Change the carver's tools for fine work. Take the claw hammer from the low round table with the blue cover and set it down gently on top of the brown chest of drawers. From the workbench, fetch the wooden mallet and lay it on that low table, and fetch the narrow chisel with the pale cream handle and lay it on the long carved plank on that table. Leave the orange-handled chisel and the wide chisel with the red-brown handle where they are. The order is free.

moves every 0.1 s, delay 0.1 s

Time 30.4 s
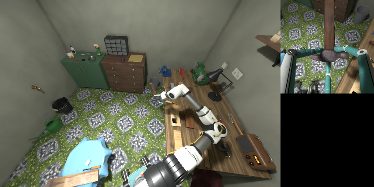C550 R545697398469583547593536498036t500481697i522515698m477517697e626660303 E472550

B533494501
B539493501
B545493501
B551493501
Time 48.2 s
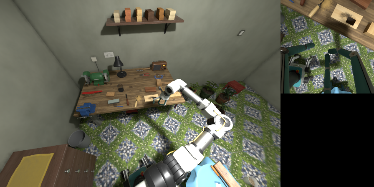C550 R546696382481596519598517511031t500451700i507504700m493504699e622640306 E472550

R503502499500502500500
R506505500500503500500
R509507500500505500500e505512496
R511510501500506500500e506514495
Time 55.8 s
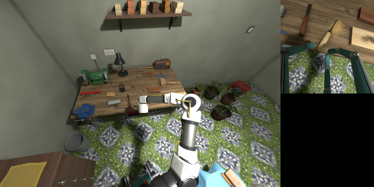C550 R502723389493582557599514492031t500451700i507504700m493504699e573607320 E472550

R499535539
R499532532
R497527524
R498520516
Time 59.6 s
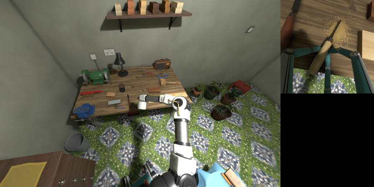C550 R501742407494582557599514490016t500472698i509504699m496504697e567627331 E472550

R500497500
R500491500
R500480500
R501468498i499500500m498501501
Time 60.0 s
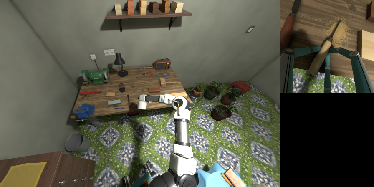C550 R501741407494582557599513490017t500472698i508504700m494504699e567627331 E472550

R505453497i498500499m504502500e521485490
R512444496i497498498m507502499
R525443493500502500500i496494497m509498497
R537448490499505500500i494489496m509493496
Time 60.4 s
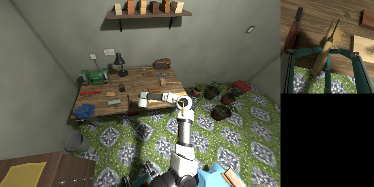C550 R503729407494582557599514490019t500476697i509508700m491508701e573621327 E472550

R549460487499507500500i494486497m507489496
R557471486499509500500
R562482485499509500500
R565489485499510500500e553510475
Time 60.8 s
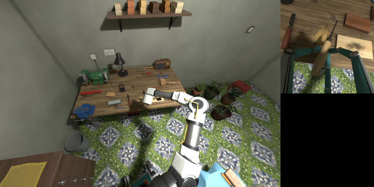C550 R517715404498582557598514484016t500473698i509504700m495505699e588616320 E472550

R566493484499511500500e552516475
R566496484499511499500e551521474
R565496484499512499500
R566497484499512499500
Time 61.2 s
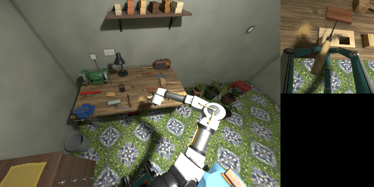C550 R539712399504583556595514473016t500472698i509504700m495504699e605620311 E472550

R566497485500512499500
R564498485500512499500
R557498486500511499500
R548498488500509499500
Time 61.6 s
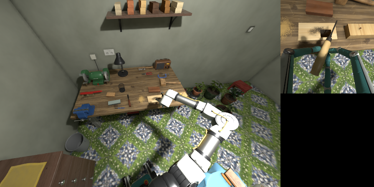C550 R561711394511583555591514460016t500472698i509504700m495504699e621630300 E472550

R541498489500507499500e528574479
R538498490501507499500e520601482
R539500489500507500500e510609483
R543500489500508499500
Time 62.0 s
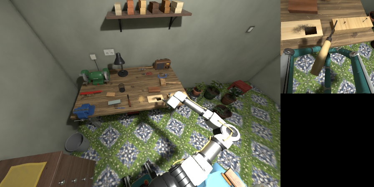C550 R577711391516583553587514452016t500472698i509504700m495504699e632653293 E472550

R552499487500509499500
R559498486501509498500
R561498485501509499500
R559499485501508499500
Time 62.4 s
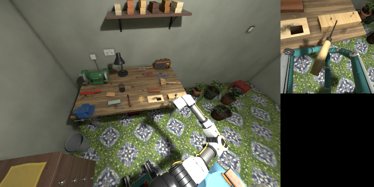C550 R592711388520583552582514445016t500472698i509504700m495504699e632681286 E472550

R549499487501507499500
R537499490
R523498494
hold
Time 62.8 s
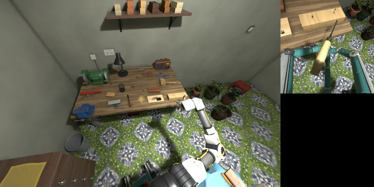C550 R610712384524582551578514439016t500472698i509504700m495504699e632691277 E472550

R503498498500501499500
hold
hold
hold
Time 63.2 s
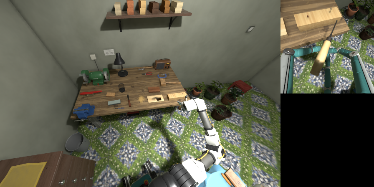C550 R613711383526582551578514438016t500472698i509504700m495504699e633692276 E472550

B501500499
B503498493
B507495484
B513492474
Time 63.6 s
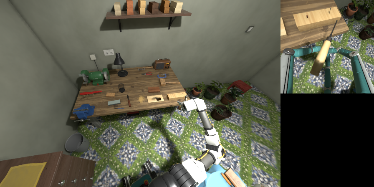C550 R613711383526582551577514438016t500472698i509504700m495504699e633692277 E472550

B518489465
B522486455
B525483446
B529480438
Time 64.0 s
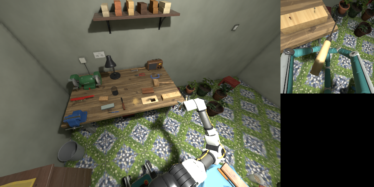C550 R614711384526582551577514438016t500472698i509504700m495504699e634692277 E472550

B533478432
B535476426
B537474421
B538472417
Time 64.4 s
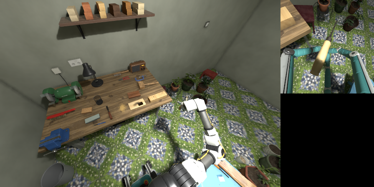C550 R614711383526582551577514438016t500472698i509504700m495504699e634692276 E472550

B540472415
B540472414
B540472415
B539472416
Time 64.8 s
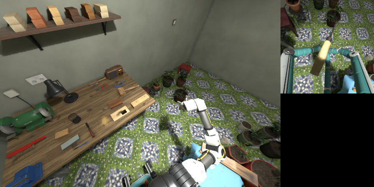C550 R613712383526582551577514438016t500472698i509504700m495504699e633692276 E472550

B538473419
B536475423
B534477428
B531479434
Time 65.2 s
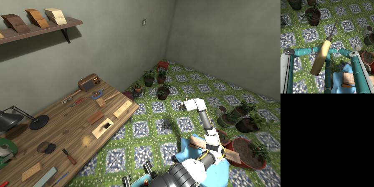C550 R613712383526582551577514438016t500472698i509504700m495504699e633692276 E472550

B527482442
B523484450
B519487459
B515490469
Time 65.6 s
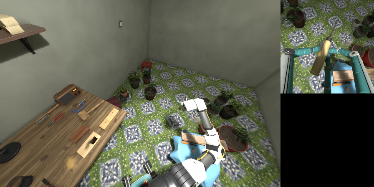C550 R612712383526582551577514438016t500472698i509504700m495504699e632692276 E472550

B511494479
B506497488
B503500493
B505502490
